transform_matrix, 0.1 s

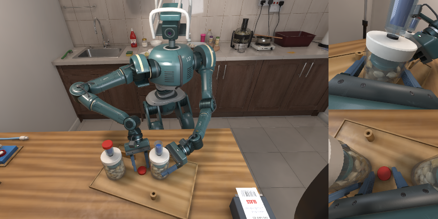R 450 -352 40, 53 -5 -85, -10 -100 -1, 48. L 492 -281 63, 11 -97 -20, -99 -11 0, 89. Base. Camera 933 -417 705, -75 30 -59, 39 92 -3
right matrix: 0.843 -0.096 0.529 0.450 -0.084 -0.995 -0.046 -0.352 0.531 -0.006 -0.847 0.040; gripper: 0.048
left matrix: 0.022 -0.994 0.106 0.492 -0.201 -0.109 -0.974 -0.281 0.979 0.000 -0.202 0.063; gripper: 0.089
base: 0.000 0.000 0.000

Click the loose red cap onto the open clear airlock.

right matrix: 0.843 -0.096 0.529 0.454 -0.085 -0.995 -0.046 -0.352 0.531 -0.006 -0.847 0.028
left matrix: 0.025 -0.994 0.106 0.492 -0.202 -0.109 -0.973 -0.281 0.979 0.003 -0.204 0.062; gripper: 0.084
